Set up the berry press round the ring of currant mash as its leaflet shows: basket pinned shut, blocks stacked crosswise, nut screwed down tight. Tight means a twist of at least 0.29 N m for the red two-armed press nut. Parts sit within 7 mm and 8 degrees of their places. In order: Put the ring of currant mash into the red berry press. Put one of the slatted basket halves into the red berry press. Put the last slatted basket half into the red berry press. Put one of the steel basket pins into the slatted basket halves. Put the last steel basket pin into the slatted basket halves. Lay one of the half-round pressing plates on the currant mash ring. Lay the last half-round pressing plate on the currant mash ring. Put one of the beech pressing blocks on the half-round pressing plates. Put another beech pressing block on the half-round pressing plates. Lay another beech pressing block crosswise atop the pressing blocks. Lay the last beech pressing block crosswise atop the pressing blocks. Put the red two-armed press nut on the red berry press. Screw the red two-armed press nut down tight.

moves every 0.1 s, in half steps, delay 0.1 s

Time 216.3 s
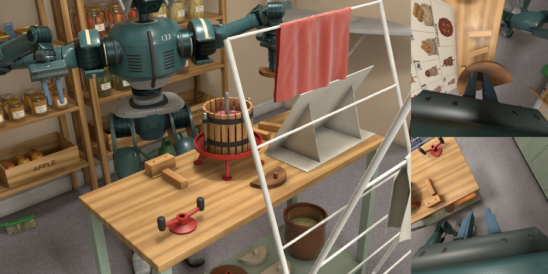C525 R376625588518591462410500456026e310604648 L559629673500600500449500586013e556595745

L474450475500536502500e518478469
L474452475500536500500e517478465
L472456472498536500500e519482461
L469462470498536502500e518482457
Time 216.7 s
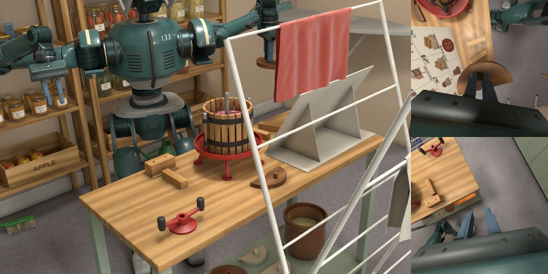C525 R376625588518591462410500456026e310604648 L553619667500600501474500597013e560590738

L465474469500536502500e513474462
L463484465500536500500e505462465
L458492460498536500500e494444471
L456496458498536500500e482430474
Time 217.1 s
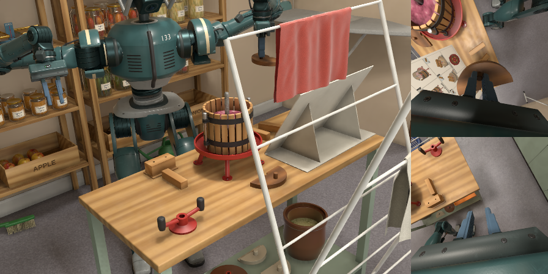C525 R376625588518591462410500456026e310604648 L545613660500600501502499600013e563584729

L455498456498538500500e483434466
L455500456498538500500
L455500456498536502500
L456500458498536502500
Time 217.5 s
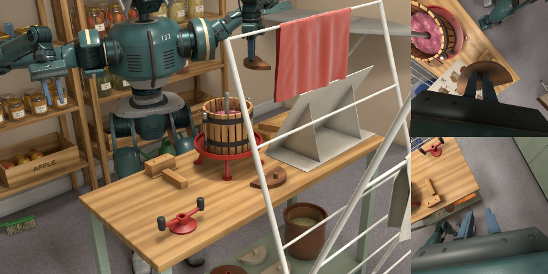C525 R376625588518591462410500456026e310604648 L535614650500600501530499595013e560570721

L455498456498536500500
L455498456498536500500e486464447
L455498456500536500500e488470445
L457498456498536500500
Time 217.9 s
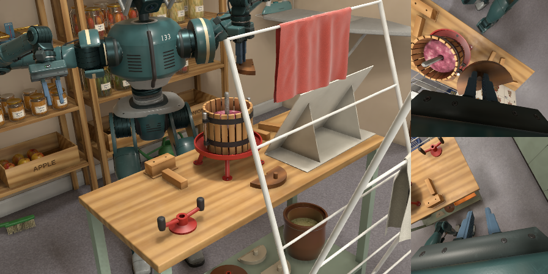C525 R376625588518591462410500456026e310604648 L525613641500600501556499583013e557561710

L456498458498536500500
L456498458498536500500
L455500456498536500500
L455500456500536500500
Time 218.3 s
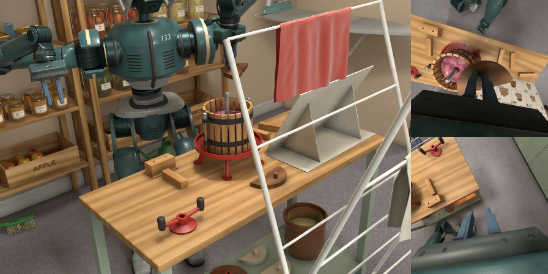C525 R376625588518591462410500456026e310604648 L515613631500600500576500565013e552555698

L456500458500536500500e489496439
L458500458498536500500e501514435
L462504461498536500500e503518437
L465510467500536500500e502520441
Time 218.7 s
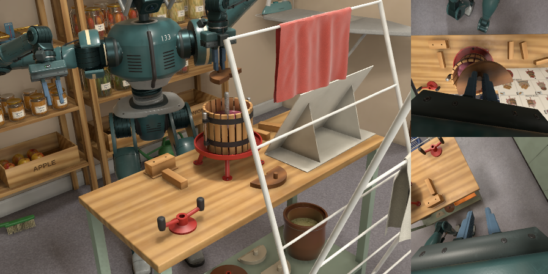C525 R376625588518591462410500456026e310604648 L505614622501600500591499541013e550553685

L472526474500532500500e505524451
L481542480498526500500e505522463
L490550489498518502500
L498552498500510502500
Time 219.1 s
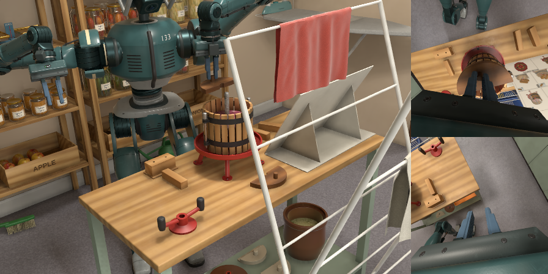C525 R376625588518591462410500456026e310604648 L500621617500600500598500519013e550558673

L500542500500504500500
L500528500
L500514500
hold
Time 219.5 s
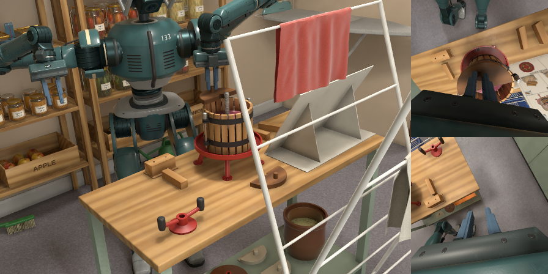C525 R376625588518591463410500456026e310604648 L500629617500600500599500516013e551560671

hold
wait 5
L502500500
L504502497
L507504495500502500500
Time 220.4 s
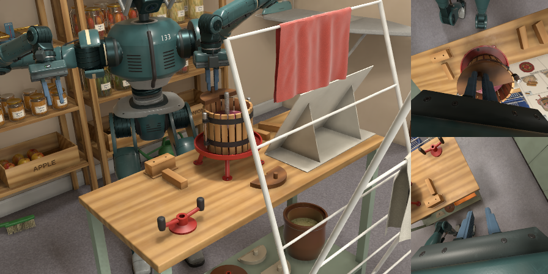C525 R376625588518591462410500456026e310604648 L500629617500600500599500516013e551561671

L507504493
L507502493
L507502495
L509504495498500498500
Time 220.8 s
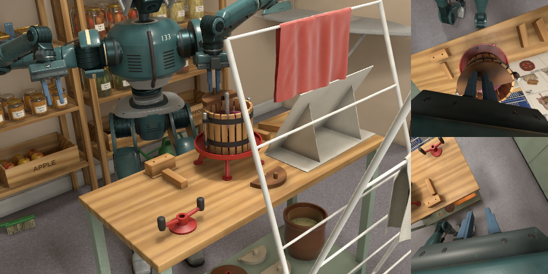C525 R376625588518591462410500456026e310604648 L502630615500600500599500515013e551561670

L509504495
L507502495
L507504493
L505506493
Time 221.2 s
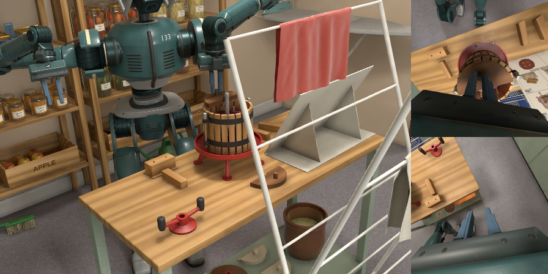C525 R376625588518591462410500456026e310604648 L504630614501600499599499515013e552562671

L503506495
L504508497
L502508498
L500510500
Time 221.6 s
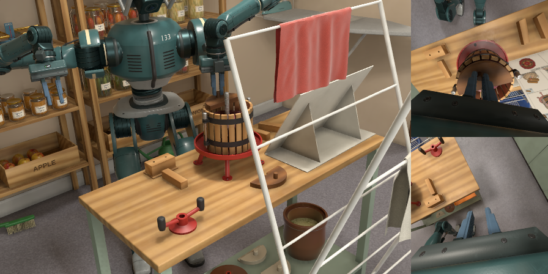C525 R376625588518591462410500456026e310604648 L504632613501600499599500515013e552563670

L500508500500502500500
L500506500
L500504500
hold
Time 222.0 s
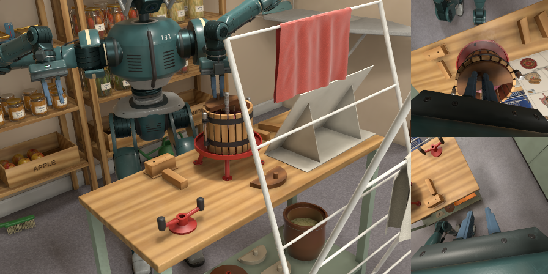C525 R376625588518591462410500456026e310604648 L504634613500600499599500514013e552563669

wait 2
L500502500
L500506500
L498512502
L498516502
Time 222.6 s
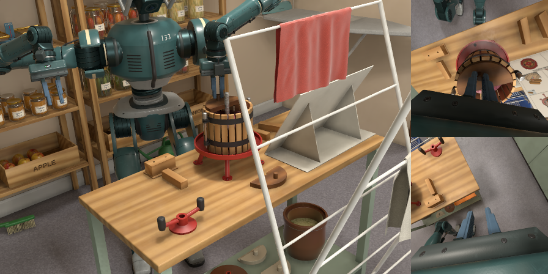C525 R376625588518591462410500456026e310604648 L504635613501600499599500515013e552563669

L500520500
L500524500
L500524500
L500522500
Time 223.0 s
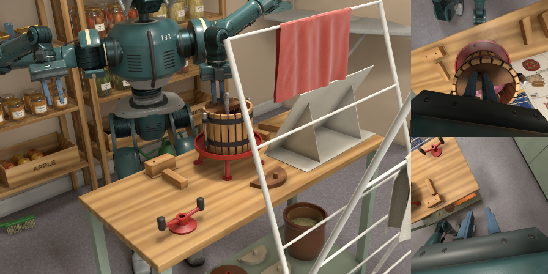C525 R376625588518591463410500456026e310604648 L504639613501600499599500514013e553565668

L500518500
L500512500
L500506500
L500506500
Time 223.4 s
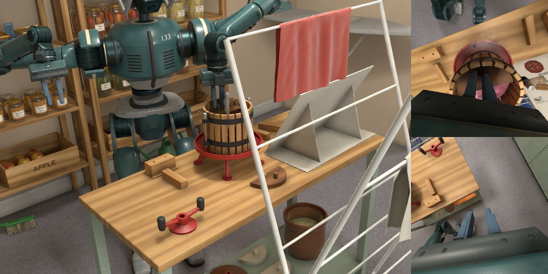C525 R376625588518591462410500456026e310604648 L504643613501600499599500514013e553566667

hold
hold
L500500500
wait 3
L500500500500500500515
L500500500500500500510
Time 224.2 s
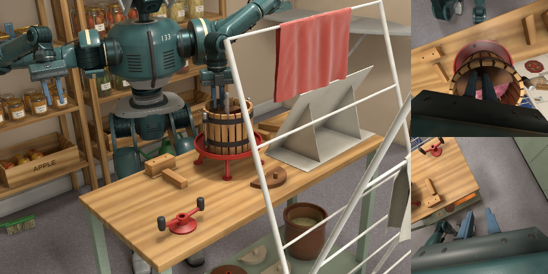C525 R376625588518591463410500456026e310604648 L504643613501600499599500514013e553566667

hold
hold
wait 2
L500494500
L500486500
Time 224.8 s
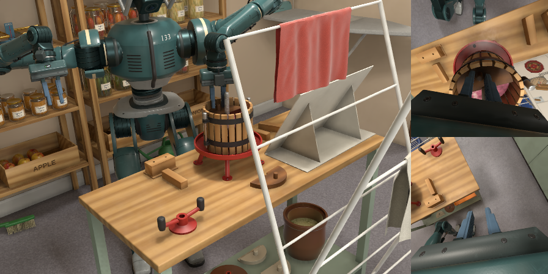C525 R376625588518591462410500456026e310604648 L504643613501600499599500514023e553566667

L500470500
L500456500
L500440500
L500432500
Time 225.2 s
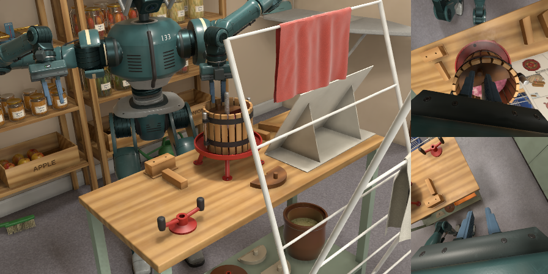C525 R376625588518591462410500456026e310604648 L504637613501600499599500514023e552564669

L500434500
L500442500
L500456500
L500470500
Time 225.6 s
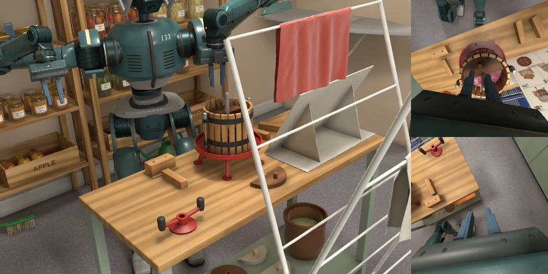C525 R376625588518591462410500456026e310604648 L504623613501600499599500515023e551559672

L500486500
hold
hold
L500500500 B500500501
B500500511
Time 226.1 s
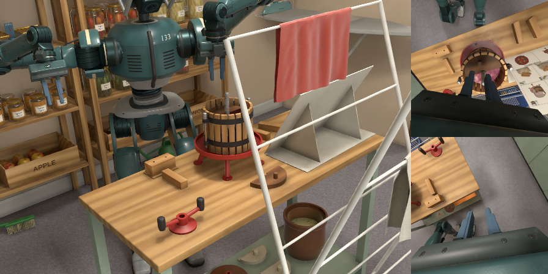C525 R376625588518591463410500456026e310604648 L504619613501600499599500515023e550558673

B500499526
B500499536
B500499534
B500499520
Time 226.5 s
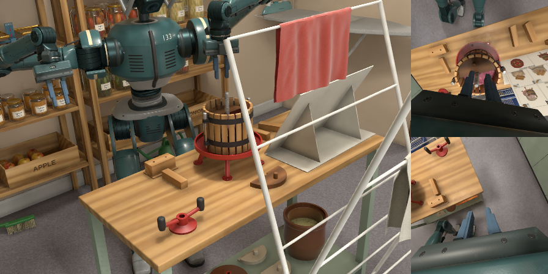C525 R383625585521591464413500451026e313604640 L509619618501600499598499521023e551558681

hold
hold
hold
hold
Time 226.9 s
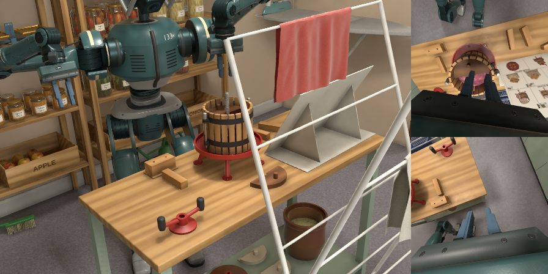C525 R387625583522591465415500448026e315604636 L512619620501600499597500525023e551558685

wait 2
L502500500
L506498501500496498500
L512494502498490498500
L521490505497484496500
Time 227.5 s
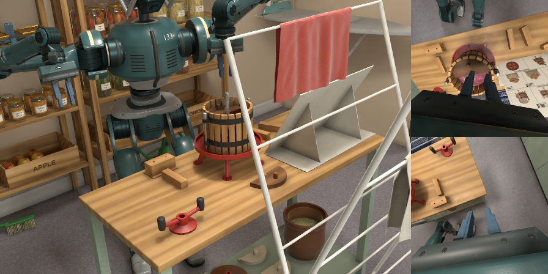C525 R387625583522591465415500448026e315604636 L512619620501600499597499526023e551558685

L531488508495478495500
L538484509495472493500e501490532
L544482512493466493500e497486539
L551478515491460493500e498488545
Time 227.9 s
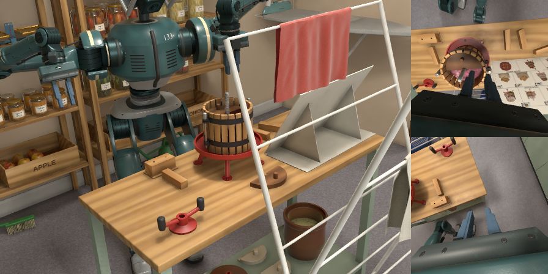C525 R387625583522591465415500448026e315604636 L519616622505600496591497541023e552557690

L557476520491456493500e501492550
L562474525489450493500e500496555
L565472531487446494500e501498561
L566472537485442494500e501502563
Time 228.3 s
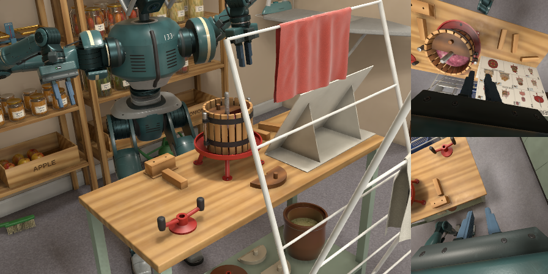C525 R387625583522591465415500448026e314604636 L531611626512599491572497569023e552555701

L566474541483438496500e499506565
L565476545482436499500e499510567
L563478548482434501500e500516569
L562484552480432505500e501524566
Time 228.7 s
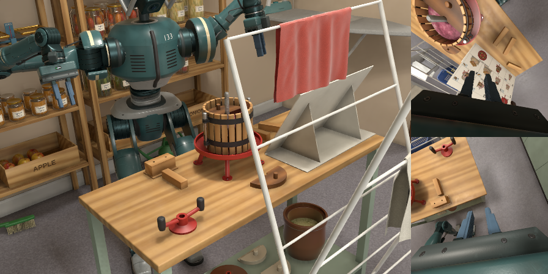C525 R387625583522591465415500448026e314604636 L546605635520597486533507594023e552557716

L558488552479432507500e501530566
L552494551477432509500e501534563
L547500550477432511500
L541506547478434513500
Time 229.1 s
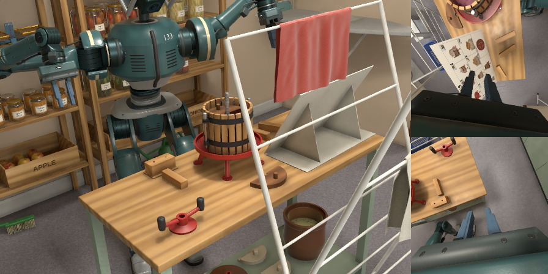C525 R387625583522591465415500447026e314604636 L558602646523595480482524595023e553564730

L534512542480436517500
L529516534480438519500e507548535
L524518527480440519500e510554529
L517522522480442519500e511556523
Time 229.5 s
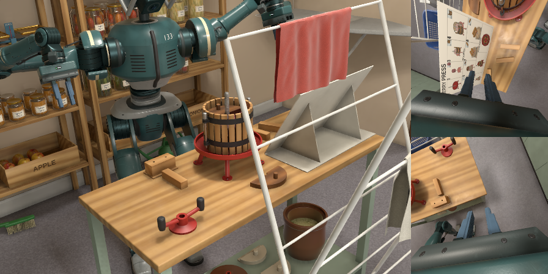C525 R387625583522591465415500447026e314604636 L566604655521595475436533570023e555575740

L512522514482446519500e512552516
L507522507484450518500e513550508
L504522499485454520500e514550502
L501520494487458520500e516546496
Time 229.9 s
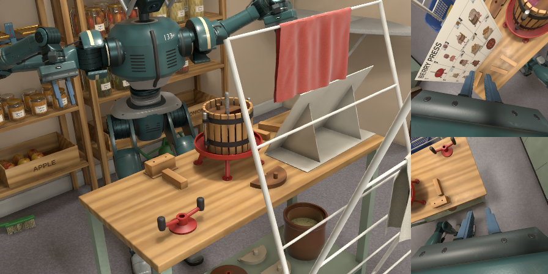C525 R387625583522591465415500448026e314604636 L569609659519594470410529533023e557587744

L497518490488460518500e517542490
L494516487488462516500e516538484
L492510483490466514500e516534484
L492508483492470513500e514524482
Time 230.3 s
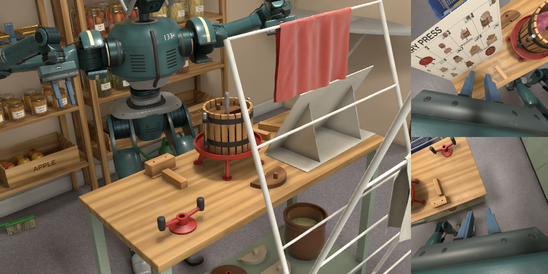C525 R387625583522591465415500448026e314604636 L569613657515593465401517501023e561596742

L492506483492474511500e512522484
L492504483491476509500e512520482
L492502483493478509500e511516480
L492502485495482507500e510510482
